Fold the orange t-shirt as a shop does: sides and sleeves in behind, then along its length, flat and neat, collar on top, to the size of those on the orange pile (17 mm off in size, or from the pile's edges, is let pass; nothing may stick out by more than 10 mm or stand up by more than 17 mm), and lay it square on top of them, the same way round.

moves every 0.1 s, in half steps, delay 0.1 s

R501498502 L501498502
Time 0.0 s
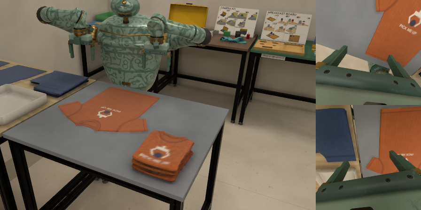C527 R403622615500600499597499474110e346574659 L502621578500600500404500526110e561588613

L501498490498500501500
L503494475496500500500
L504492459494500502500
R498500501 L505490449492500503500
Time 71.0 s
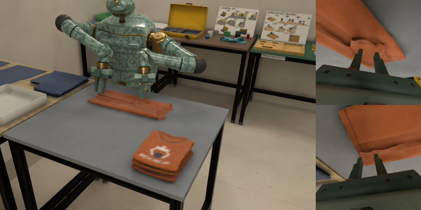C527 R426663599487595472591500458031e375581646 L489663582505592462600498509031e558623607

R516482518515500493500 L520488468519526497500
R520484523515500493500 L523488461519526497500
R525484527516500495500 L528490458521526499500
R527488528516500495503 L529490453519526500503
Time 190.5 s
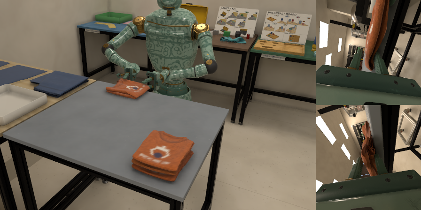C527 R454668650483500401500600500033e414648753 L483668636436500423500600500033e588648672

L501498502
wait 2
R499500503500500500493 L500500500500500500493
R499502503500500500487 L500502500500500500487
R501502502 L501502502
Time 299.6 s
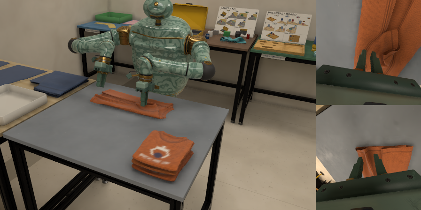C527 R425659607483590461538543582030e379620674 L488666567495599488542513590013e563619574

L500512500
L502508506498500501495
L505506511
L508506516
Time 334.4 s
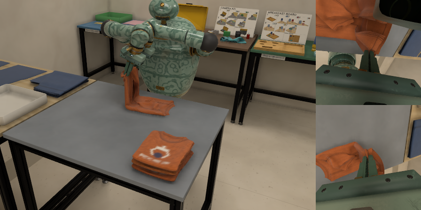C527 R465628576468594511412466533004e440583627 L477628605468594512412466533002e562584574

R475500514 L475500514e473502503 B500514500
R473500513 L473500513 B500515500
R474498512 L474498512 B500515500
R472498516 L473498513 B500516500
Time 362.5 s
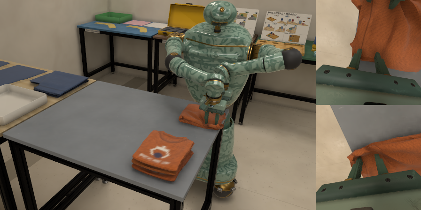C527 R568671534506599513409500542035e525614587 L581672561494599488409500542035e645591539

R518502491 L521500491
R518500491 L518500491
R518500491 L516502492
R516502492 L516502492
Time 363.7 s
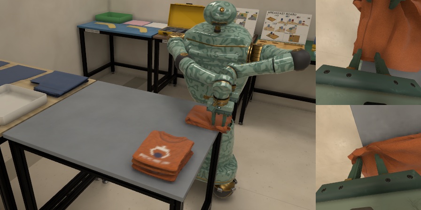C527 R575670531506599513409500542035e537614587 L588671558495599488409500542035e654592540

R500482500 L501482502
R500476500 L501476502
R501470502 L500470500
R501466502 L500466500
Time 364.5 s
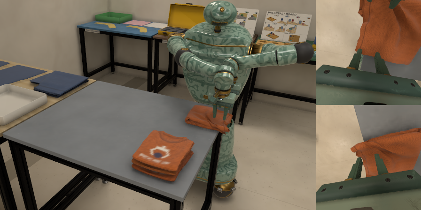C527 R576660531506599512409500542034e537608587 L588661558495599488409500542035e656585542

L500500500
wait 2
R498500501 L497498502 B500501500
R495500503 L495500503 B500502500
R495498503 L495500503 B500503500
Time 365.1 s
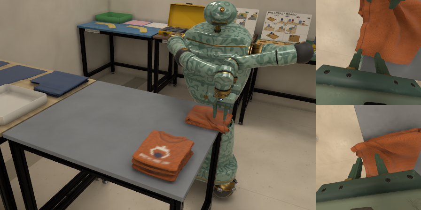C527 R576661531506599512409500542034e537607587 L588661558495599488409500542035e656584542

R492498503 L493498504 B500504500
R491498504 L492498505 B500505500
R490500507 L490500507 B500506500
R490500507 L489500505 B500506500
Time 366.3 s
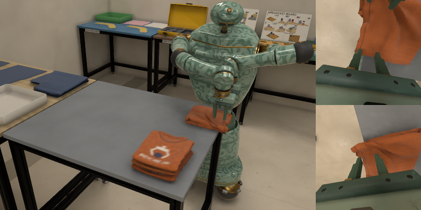C527 R575661531506599512409501542034e531607584 L588662558495599488409501542035e653583537

R476498511 L479500511 B500513500
R477500512 L474500512 B500514500
R475500514 L474498512 B500514500
R475498514 L475498514 B500514500
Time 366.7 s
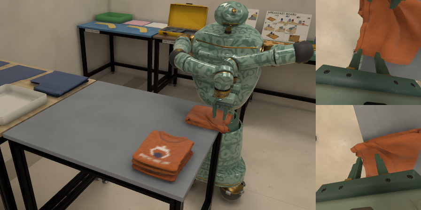C527 R575661531506599512409501542034e529607582 L588662558495599488409501542035e652582535

R473498513 L474500515 B500515500
R473498513 L473500513 B500515500
R473500513 L473498513 B500515500
R469498515 L471498514 B500516500
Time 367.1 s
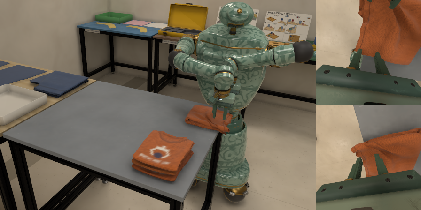C527 R575661531506599512409501542034e528607582 L588662558495599488409501542035e651581533

R469498515e469492511 L471498514 B500516500
R471498514 L471500514 B500517500
R471500514 L469500515 B500517500
R472500516 L469498515 B500516500
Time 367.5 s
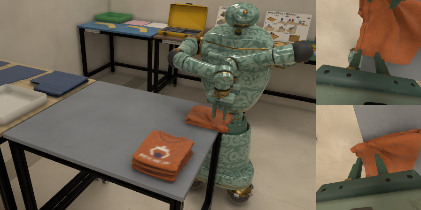C527 R575660531506599512409501542034e528606581 L588662558495599488409501542035e650581532

R468498516 L469498515 B500517500
R468498516 L469498515 B500517500
R471500514 L471498514 B500517500
R469500515 L469498515 B500517500
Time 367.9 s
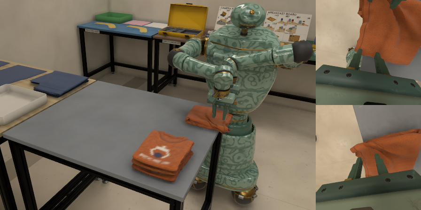C527 R575661531506599512409501542034e528607581 L588661558495599488409501541035e649581531

R469498515 L469500515 B500517500
R471498514 L470500517 B500517500
R471500514 L470498517 B500517500
R469500515 L471498514e475508509 B500517500
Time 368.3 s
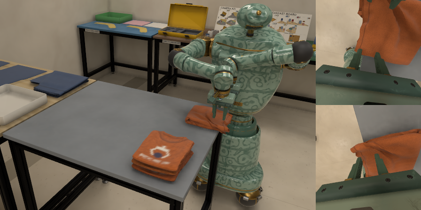C527 R575661531506599512409501542034e528607582 L588662558495599488409501542035e649581531

R469498515 L471500514e475510509 B500516500
R471498514 L471500514e474506512 B500516500
R472498516 L469498515e474508512 B500516500
R474498515 L471498514e477504512 B500516500
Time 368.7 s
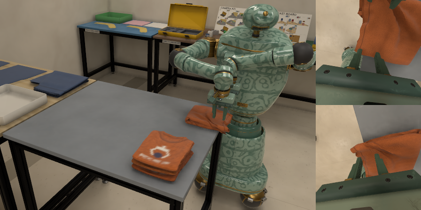C527 R575661531506599512409501542034e529607583 L588662558495599488409501542035e650582530

R474498512 L473500513 B500515500
R473500513 L474498512 B500514500
R474500515 L475498514 B500514500
R477498512 L477500512 B500514500
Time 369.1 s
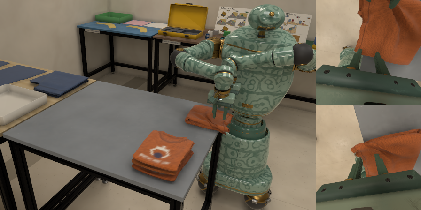C527 R575661531506599512409501542034e531607584 L588662558495599488409501542035e650583531

R478498510 L479500511 B500513500
R478498510 L477498512 B500513500
R477500512 L476498511 B500512500
R480500510 L480498510 B500511499
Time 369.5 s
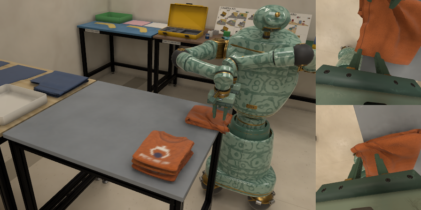C527 R575661531506599512409501542034e533608585 L588662558495599488409501542035e651584532

R482498509 L482500512 B500511500
R482498509 L482500509 B500511500
R484498508 L485498507 B500509500
R484498508 L485498507 B500508500
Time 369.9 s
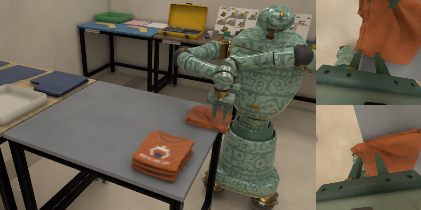C527 R575661531506599512409501542034e534608586 L588662558495599488409501542035e652585532

R487500509 L484500508 B500508500
R490500507 L488500508 B500507500
R490498507 L490498507 B500506500
R490498507 L492498505 B500505500
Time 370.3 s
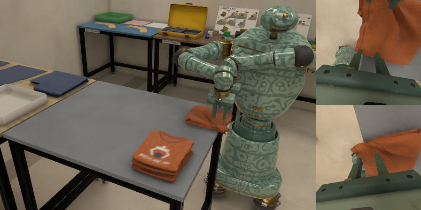C527 R575661531506599512409501542034e536608587 L588662558495599488409500542035e653586533

R492498505 L492498505 B500505500
R495500503 L493498504 B500504500
R497500502 L497500502 B500503500
R497498502 L497500502
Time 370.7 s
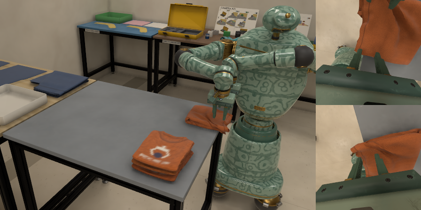C527 R575661531506599512409501542034e536608587 L588661558495599488409500542035e653586533

R498498501 B500501500
hold
hold
hold
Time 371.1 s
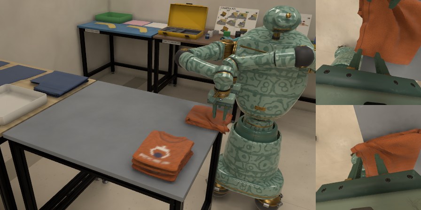C527 R575661531506599512409501542034e537608587 L588662558495599488409500542035e653587533

R501494502503500508504 L501492502503500508503
R503488501508500516509 L503486501506500517508
R506486498510500522500 L506482498509500521500
R506486498511500524506 L506482498510500522506
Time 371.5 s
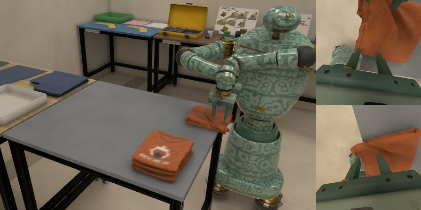C527 R575659531500599515409494542043e539605585 L588660558489599490409494542043e656586531

R506486498511500524500 L506484498512500526500
R508486497512500526506 L508486497513500527506
R508488497513500527500 L509486496513500527500
R508488497513500527505 L509488496512500526505
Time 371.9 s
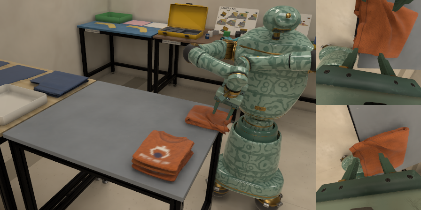C527 R577657530482596524413474541056e547598577 L589657558470595498412473540055e666587522

R508490497511500524500 L509492499511500524500
R509492496509500521500 L509494499509500521500
R506496498506498513500 L504496500505500511500
hold
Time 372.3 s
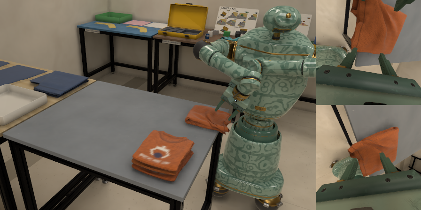C527 R579655529465588532419455538061e558592570 L591655557453588506419454537060e677592514

hold
hold
B500501500
R501498502 B500508500
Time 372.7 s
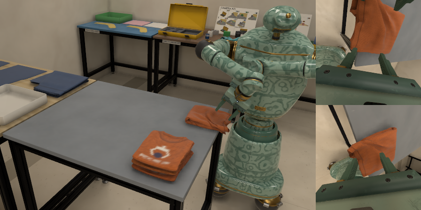C527 R579655529463587532420453537061e559592569 L591655557452587506420453537060e677592514

B499520500
L506498498 B498533500
B497544500
B497551500
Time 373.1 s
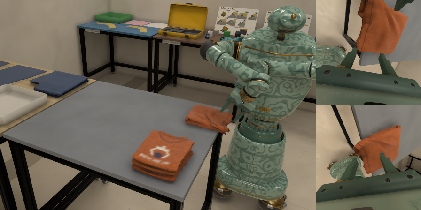C527 R586655526464587532420453537061e567592566 L599655554452588506420453537060e685592511

B497554500
B497553500
B498547500
B498539500
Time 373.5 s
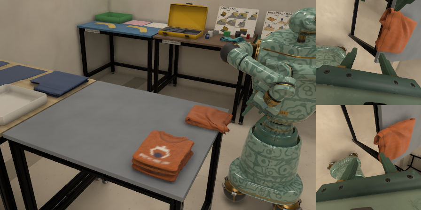C527 R608655517463587532420453537061e588592558 L621655545452587506420453537060e707592502

B499526500
B499512500
hold
hold
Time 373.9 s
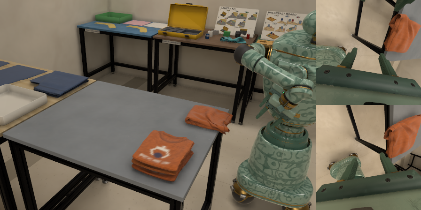C527 R620654513463587532420452537061e599592553 L632655540452587507420453537060e718592498

hold
hold
hold
hold
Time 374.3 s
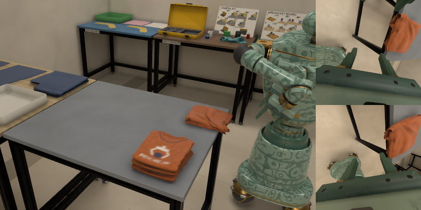C527 R619655513463587532420453537061e599592553 L632655541452587506420453537060e718592498

R495502503502500506505 L495502503502500506503
R489506505506500513500 L489506505506500513506
R484508505507500515500 L485510507508500516500
R483510506506500517503 L483510506508500516503
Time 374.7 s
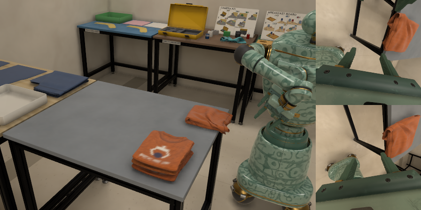C527 R618655514459585534422448536066e600592553 L630655541448585508422449536066e718595497

R482512509507500519500 L481510507507500519500
R480510510509500521504 L481512507509500521503
R478512510510500522500 L479514509510500522500
R477514508510500522503 L478514510511500524503
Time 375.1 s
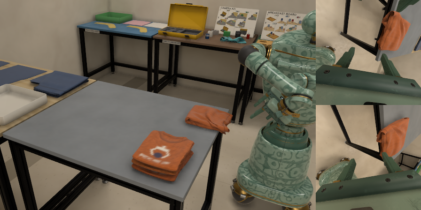C527 R614658515448576539430436532073e604592550 L626658543437576514430436532072e720605495

R478514510510500522500 L478514510511500524500
R476514511511500524503 L478516510511500524503
R476516511511500524500 L475516509511500524500
R476518511510500522500 L473518510511500524503
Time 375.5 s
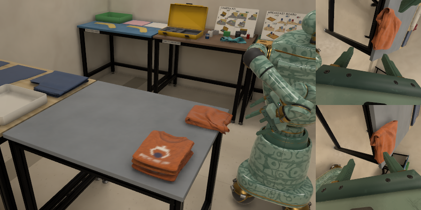C527 R608661517436562545443422527079e610594547 L621662545425563520443422527078e723620495

R473518510510500522500 L473518510511500524500
R473516510510498522505 L475518509510500522500
R476516511510498522500 L476518511510498522500
R476516511509500521500 L476516511510498522504
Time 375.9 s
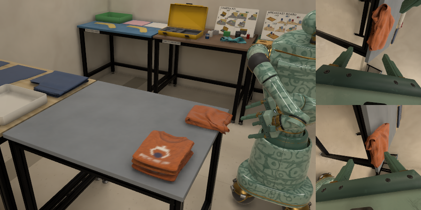C527 R602666520427547549457412520084e615599545 L615666547415547525457412520081e725636498

R476518511507500519500 L478518510509500521500
R478516510507500519503 L478516510507500519500
R479514509508500516500 L479516509506500517500
R481514507507500515500e505532497 L479514509508500516503
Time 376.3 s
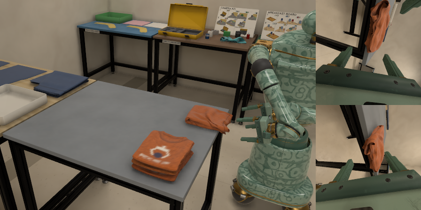C527 R597670522421531552471405514087e619605543 L609670549409532527471405513085e726650505

R484512508507498515500e498534501 L481512507507500515500
R485510507506498513500e497530502 L487512506505500511500
R492506505 L493506504503498508500
R499502503501500502504
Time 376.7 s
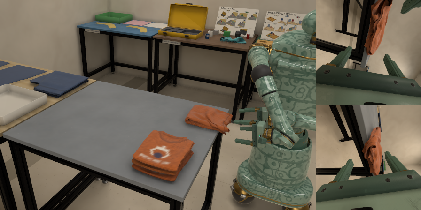C527 R593672523418520553482402508087e619612543 L605673550406520529481402509088e726657511

hold
L501498502
R500500500500500500497
hold
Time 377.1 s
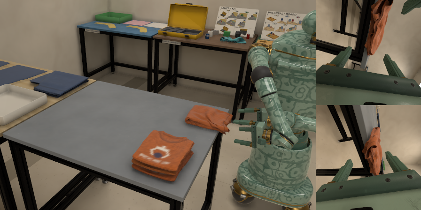C527 R593673523418519553483402508091e619612543 L605673550406519528483402508088e726659512

hold
hold
R499498503 L499498503
R493498504 L494500506500502500500
R490498507497500499500 L491500508
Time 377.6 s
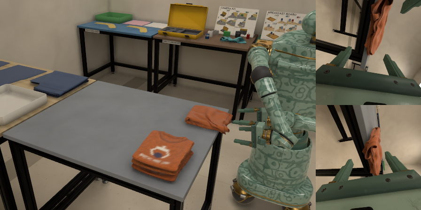C527 R592673523418519553483402508088e619612543 L605673551406519528483402508088e726659512

R490500507 L490500507
R492500505 L492500505
R491498504 L493498507
R489498505 L491498508
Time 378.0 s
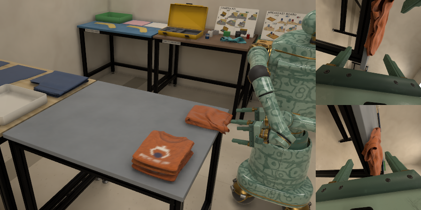C527 R590673525418520553482402509088e617612543 L603673552406519529483402508088e723659513

R490498507 L490498507
R490498507 L492500505
R492498505 L492500505
R492500505 L491498508
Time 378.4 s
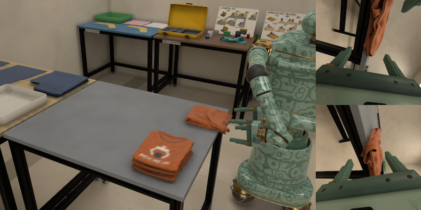C527 R588673526418519553482402509088e614611544 L601673553406519529483402508088e721659514

R489500505 L491498508
R489498505 L490500507
R492498505 L490500507
R492498505 L492498505
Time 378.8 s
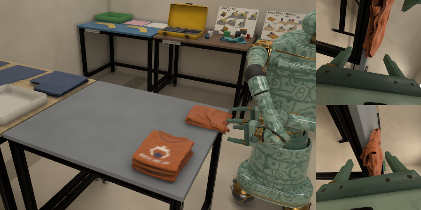C527 R585673527418519553482402509088e612611545 L598673555406519529483402508088e719659515

R490498507 L492498505
R490500507 L490498507
R492500505 L490500507
R492498505 L492500505
